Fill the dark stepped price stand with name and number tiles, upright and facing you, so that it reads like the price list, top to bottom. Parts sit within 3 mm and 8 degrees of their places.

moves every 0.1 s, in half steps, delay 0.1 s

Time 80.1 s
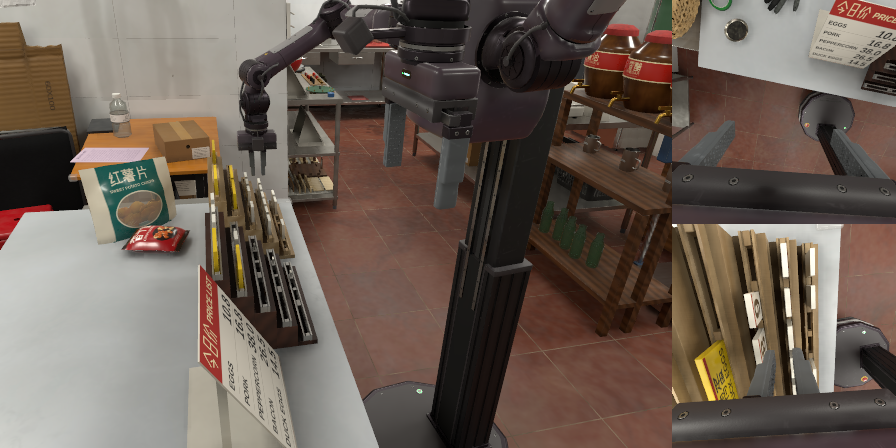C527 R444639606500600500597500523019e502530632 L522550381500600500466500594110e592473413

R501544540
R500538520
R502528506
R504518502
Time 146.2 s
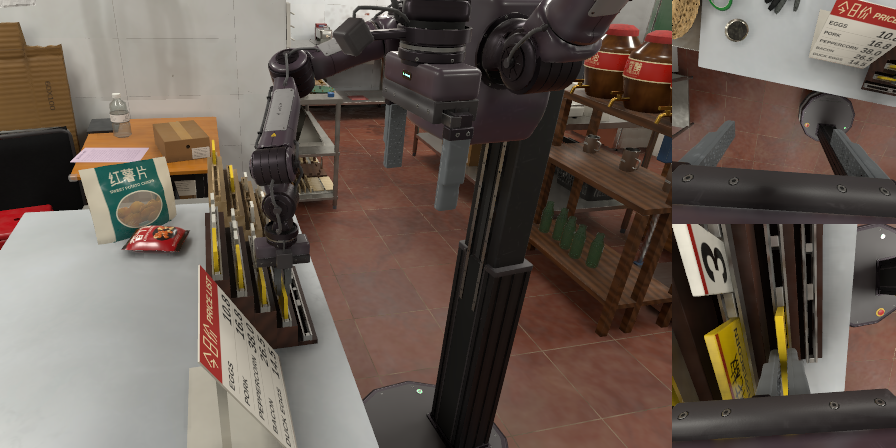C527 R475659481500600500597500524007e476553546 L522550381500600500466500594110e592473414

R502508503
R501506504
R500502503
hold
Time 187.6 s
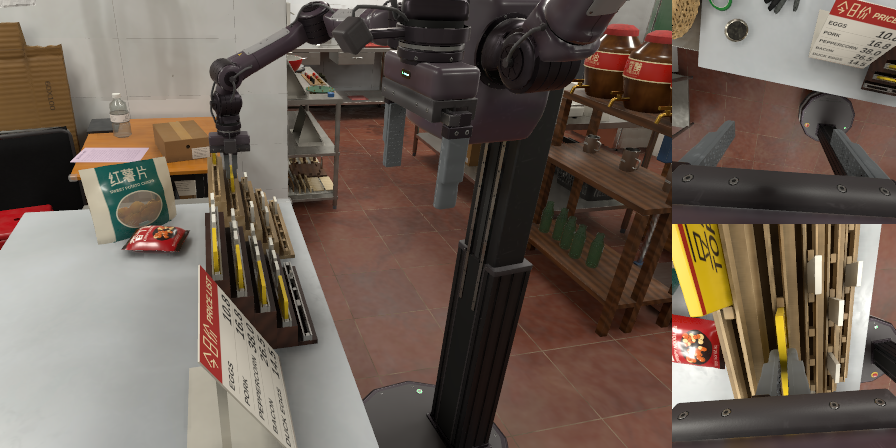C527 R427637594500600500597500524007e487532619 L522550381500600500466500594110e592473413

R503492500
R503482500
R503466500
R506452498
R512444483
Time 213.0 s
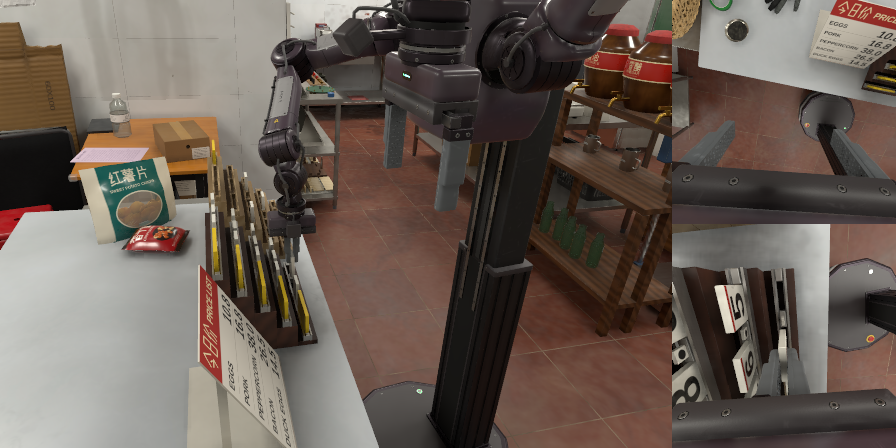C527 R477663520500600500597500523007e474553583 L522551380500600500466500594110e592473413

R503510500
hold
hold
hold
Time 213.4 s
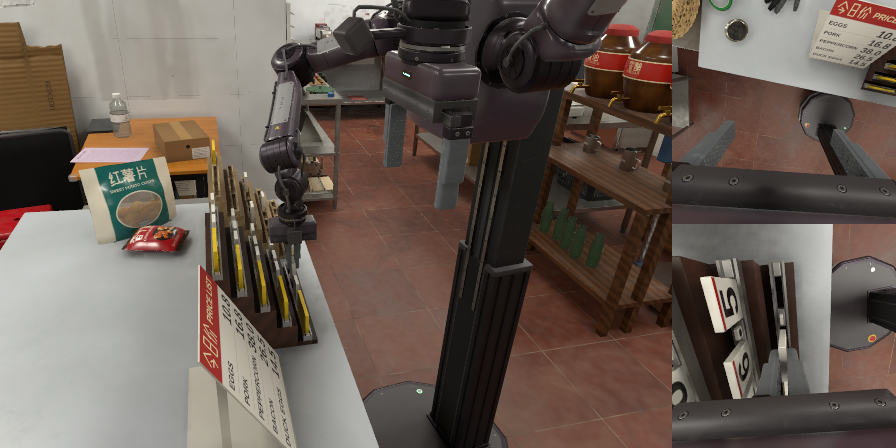C527 R477666519500600500597500523007e474555582 L522550381500600500466500594110e592473413

hold
hold
R499498506
hold
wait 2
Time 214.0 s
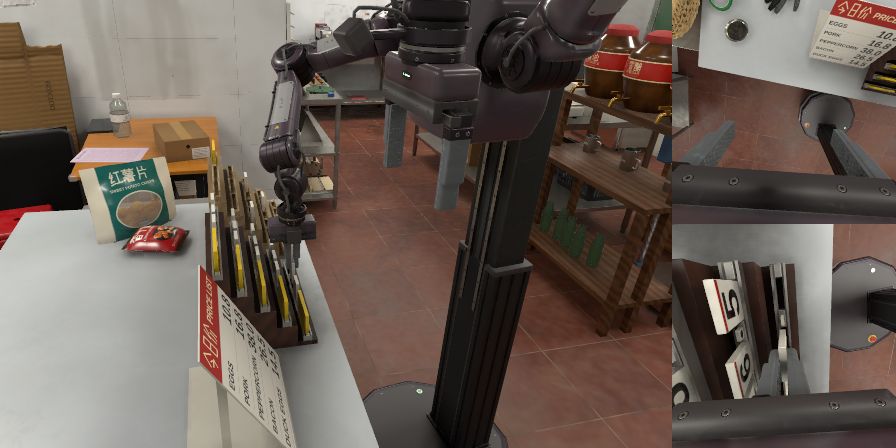C527 R477665520500600500597500523007e474554582 L522550381500600500466500594110e592473413

R502502503
R504506502
R503510500
R501510502
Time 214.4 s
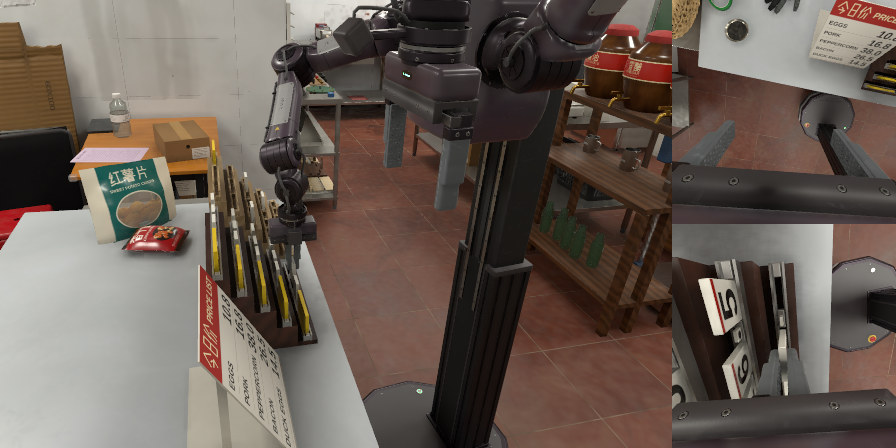C527 R477666519500600500597500523007e474555582 L522550381500600500466500594110e592473413

R502510503
R502510503
R501510502498500501500
R501510502
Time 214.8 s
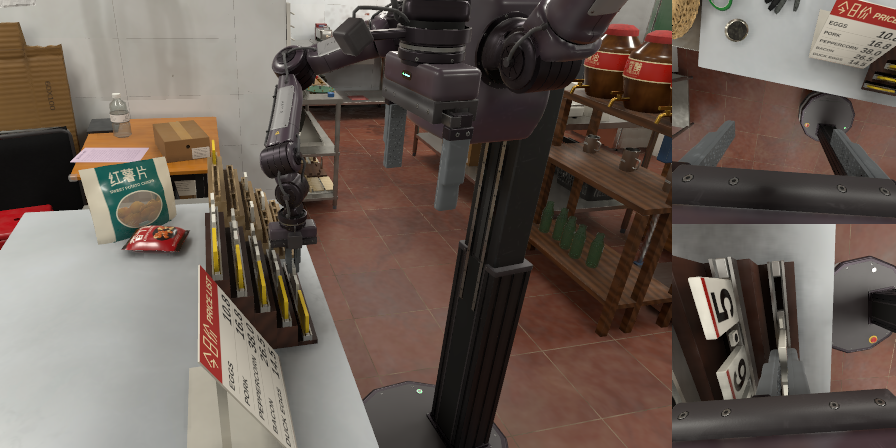C527 R477669519500600500597500523007e475556581 L522550381500600500466500594110e592473413

R501510502
R501508502
R501506502
R500504503
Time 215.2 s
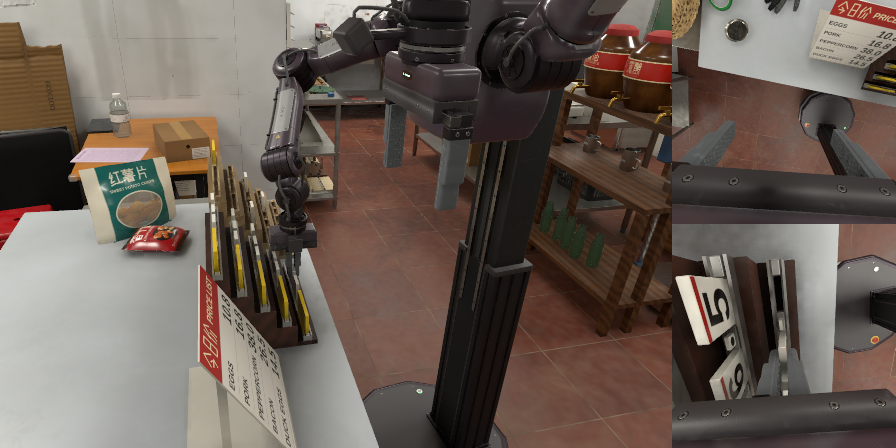C527 R477671519500600500597500524007e475557580 L522550381500600500466500594110e592473413

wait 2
R502500503500500500512
hold
R501500502
hold
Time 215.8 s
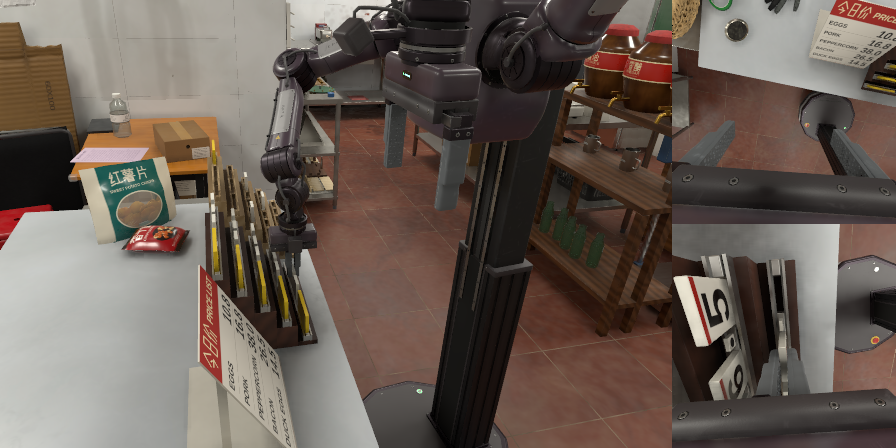C527 R477672519500600500597500524007e475558580 L522551381500600500466500594110e592473413

hold
hold
R501494502
R501482502
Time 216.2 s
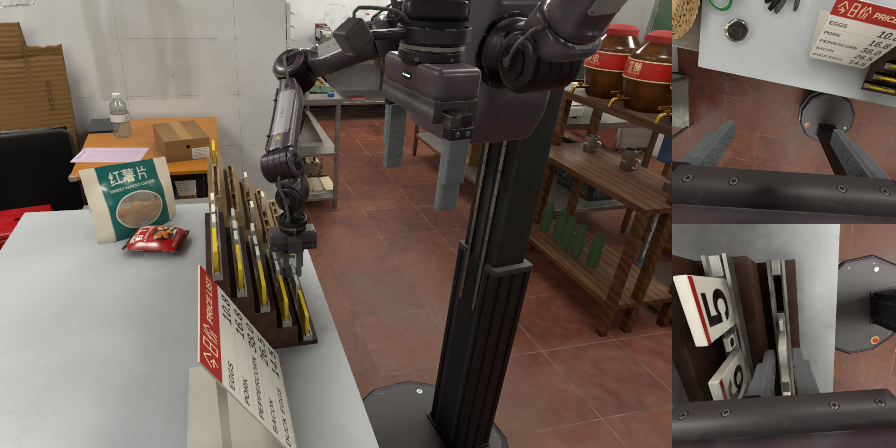C527 R477672519500600500597500524019e475558580 L522550381500600500466500594110e592473413

R500468503
R501454504e491472507
R498444514
R491440535
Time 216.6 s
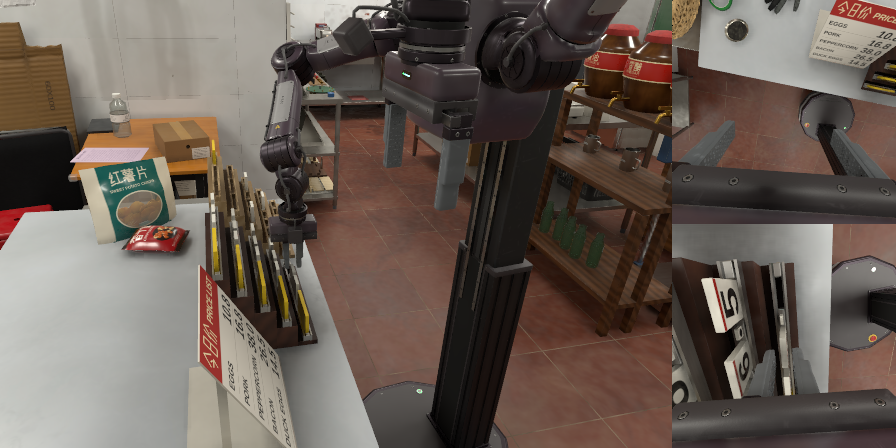C527 R477663520500600499597500524019e474554582 L522550381500600500466500594110e592472413

R481446560
R472462585
R468476599
R467486604e529468576
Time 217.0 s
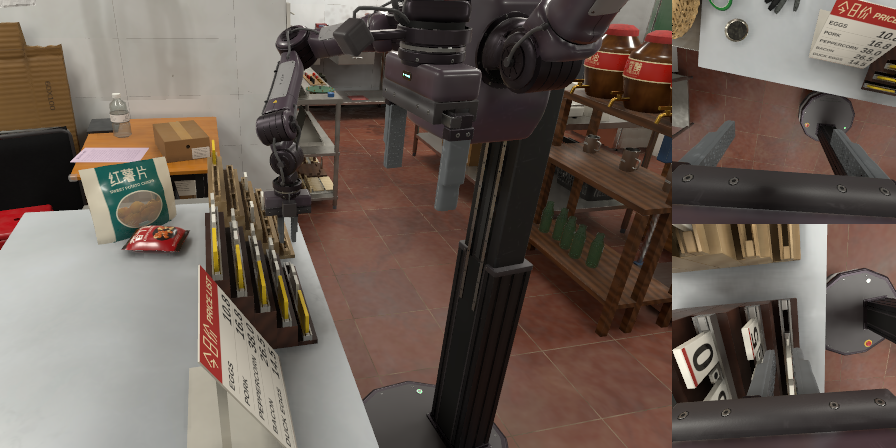C527 R472653534500600500597500524019e476546596 L522551381500600500466500594110e592472413

R467492604
R464492604
R464492604
R466492603
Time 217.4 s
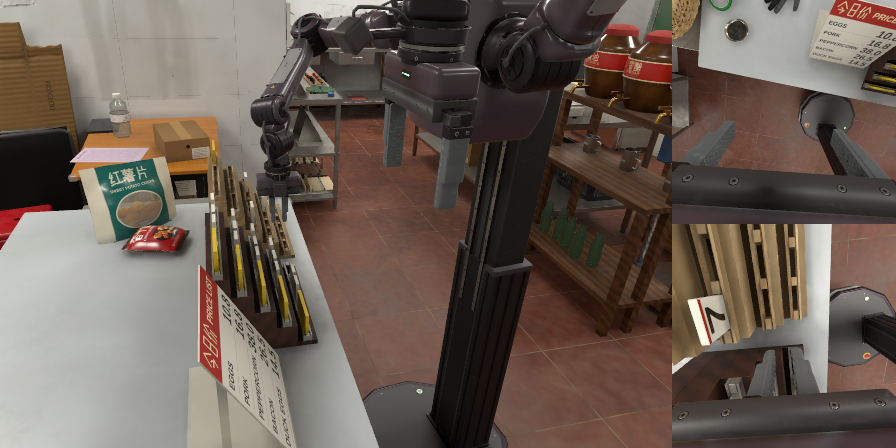C527 R464651557500600499597500524019e484540613 L522550381500600500466500594110e592473413

R467492604
R467490604
R466490603e531482529
R466492603
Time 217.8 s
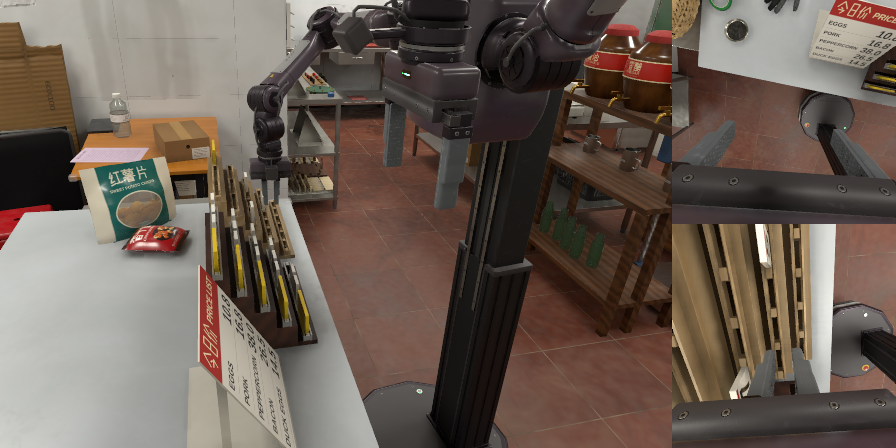C527 R456649581500600499597500524019e494536625 L522550381500600500466500594110e592473413

R468496596
R474500584
R479504564
R486510547
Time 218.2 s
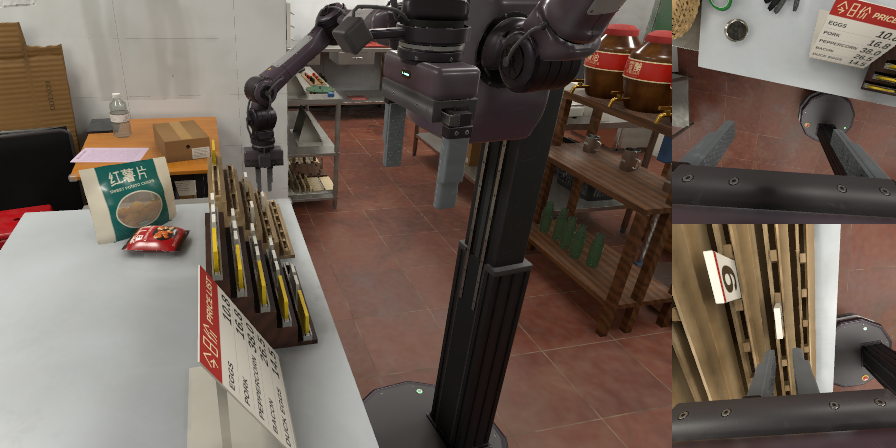C527 R449649601500600499597500524019e500534630 L522550381500600500466500594110e591473413

R491514530
R497514515
R501508504
R500502500501500502500
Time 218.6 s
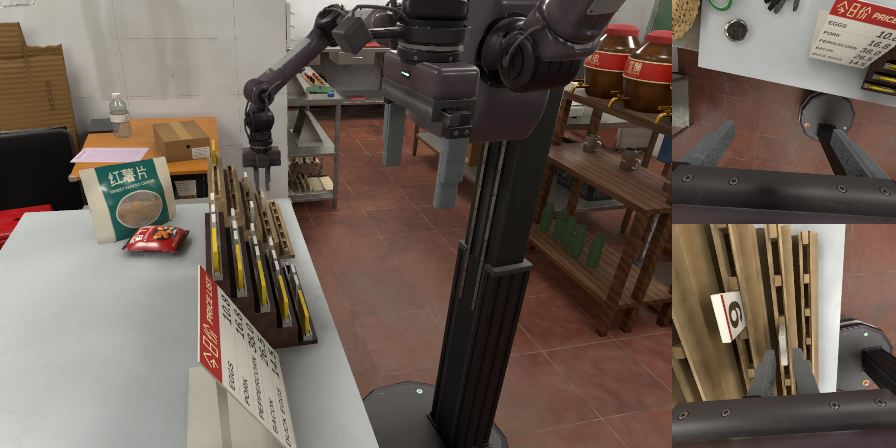C527 R447652606500600499597500524019e500534630 L522550381500600500466500594110e591473413

hold
R504498499
hold
R503502500
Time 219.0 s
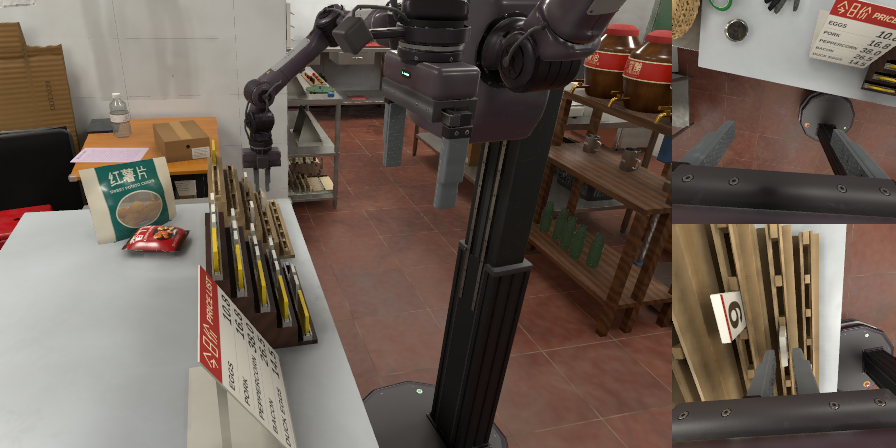C527 R447653606500600500597500524019e499535630 L522550381500600500466500594110e591473413

R502510499
R503520498
R503526498
R502526499
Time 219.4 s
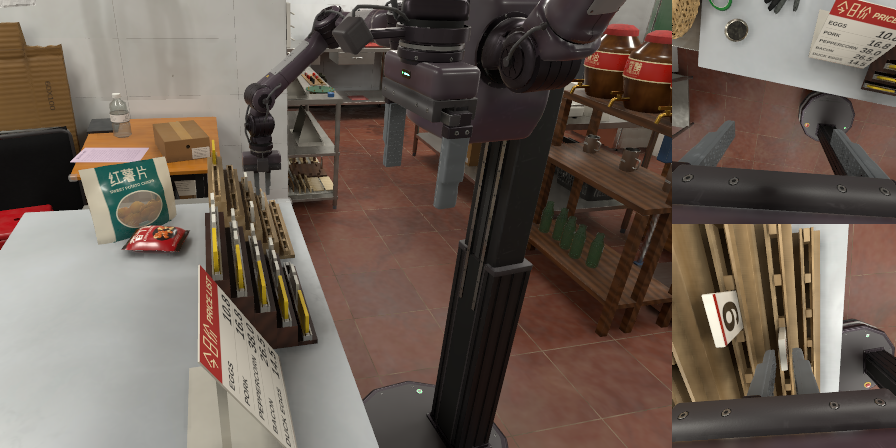C527 R447656606500600500597500524019e498536629 L522550381500600500466500594110e591473413

R503520500
R503512500
R503504500
hold
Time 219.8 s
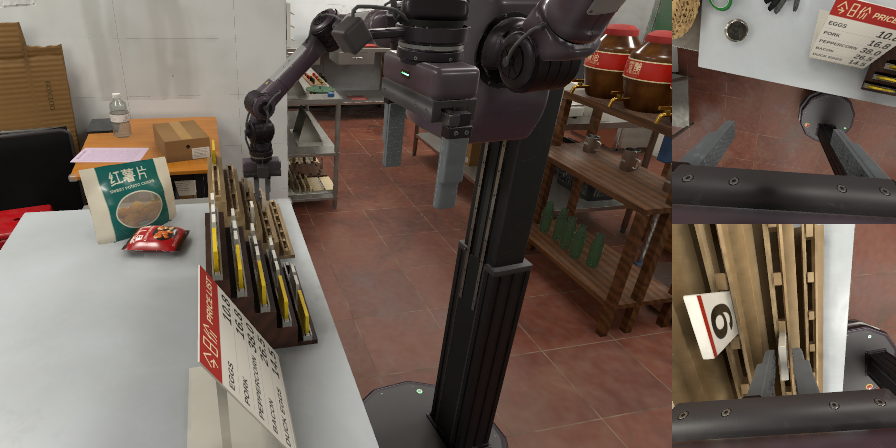C527 R447660606500600500597500524019e496537627 L522550381500600500466500594110e591473413

R503498500
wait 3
R503498498
hold
hold
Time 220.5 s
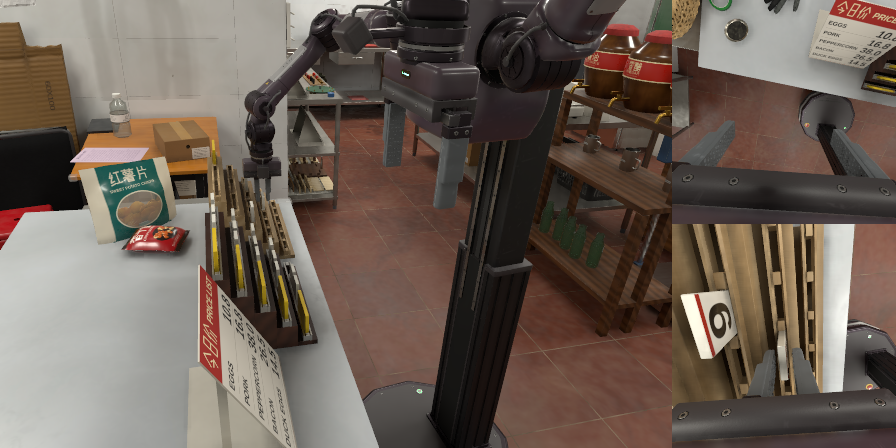C527 R447660606500600500597500524019e496538627 L522550381500600500466500594110e591473413

hold
R502498499500500500481
hold
hold
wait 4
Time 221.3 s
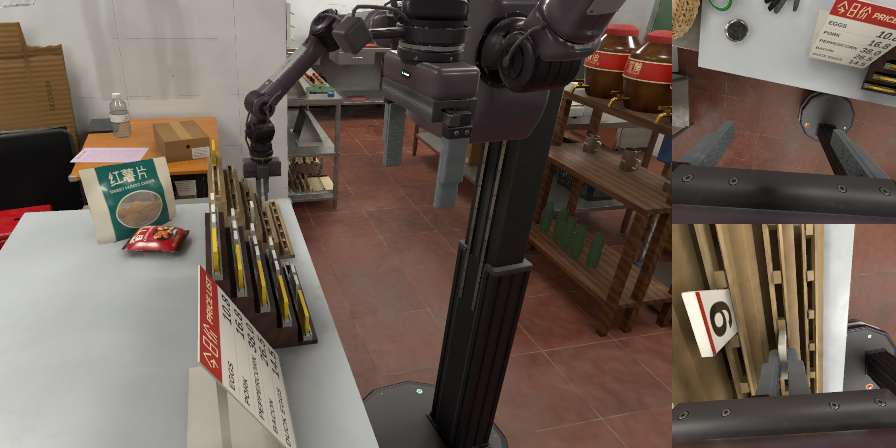C527 R447660605500600500597500524008e496538627 L522550381500600500466500594110e591473413

hold
R503494500
R503484500
R503470500
R505454496
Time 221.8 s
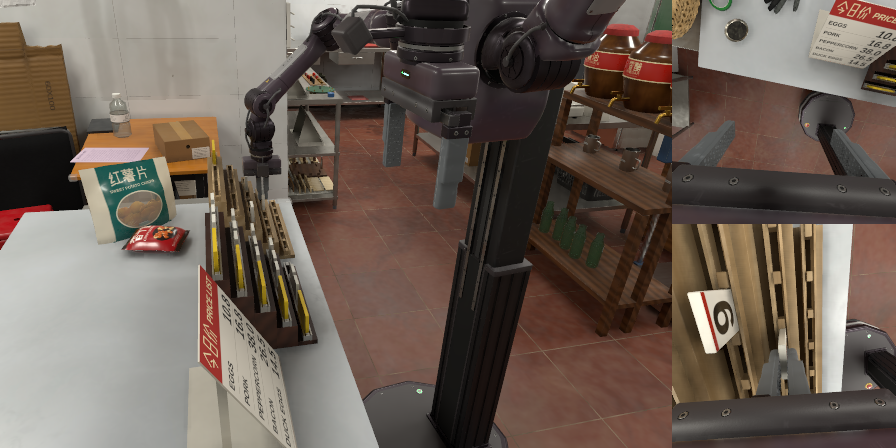C527 R447658606500600500597500524007e497537627 L522550381500600500466500594110e591473413

R508446481
R518448458
R527462433
R533486416e479496486
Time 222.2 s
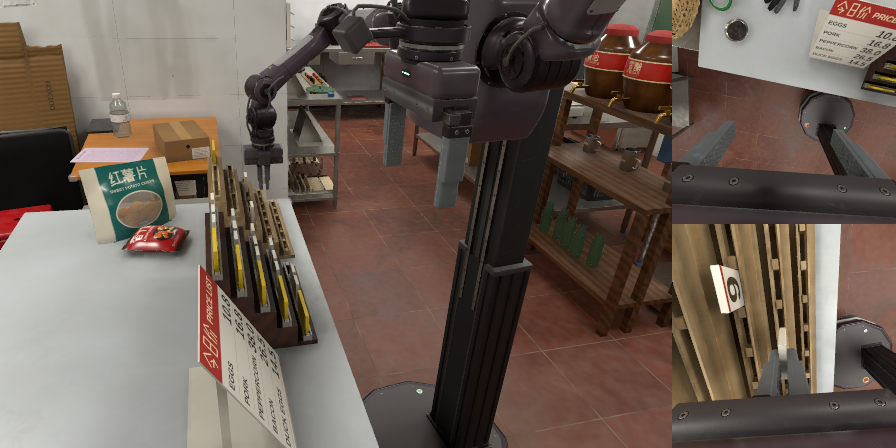C527 R450647599499600500597501524007e501534631 L522550381500600500466500594110e592473413

R536504403
R536514400
R539518404
R539520406
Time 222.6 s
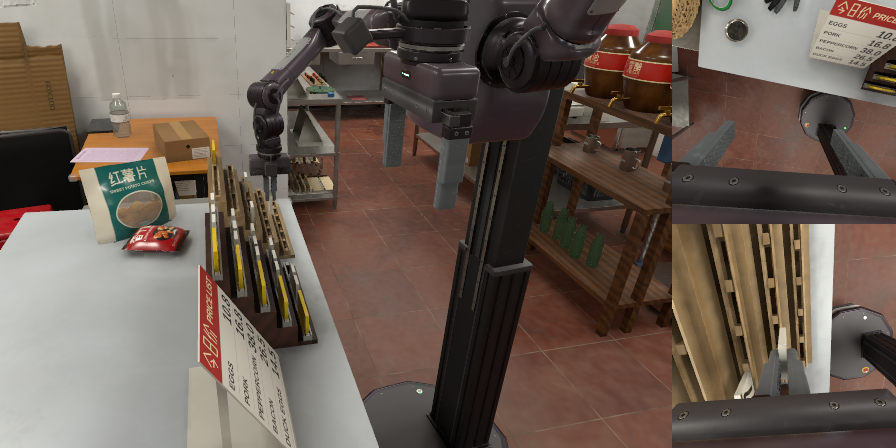C527 R457649578500600500597500524007e495534626 L522550381500600500466500594110e591473413

R537520405e451520447
R537518405e449520438
R538520402
R539524404
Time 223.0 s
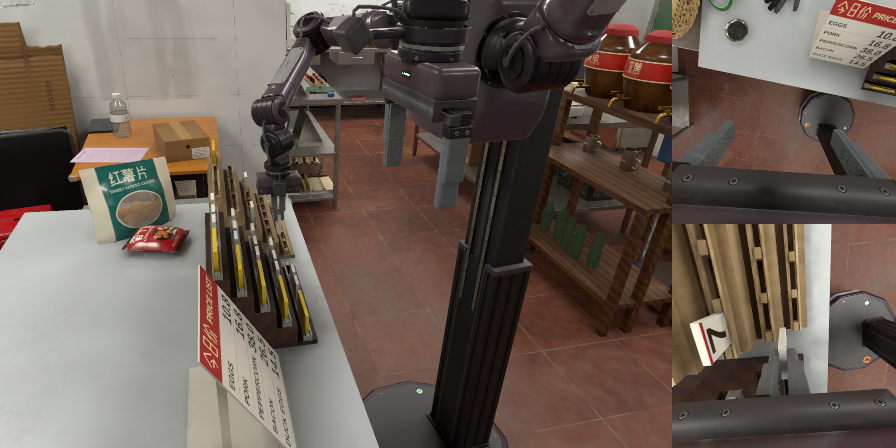C527 R465653556500600500597500524007e485539615 L522550381500600500466500594110e592473413

R533526413
R529528429
R523530449
R515530468
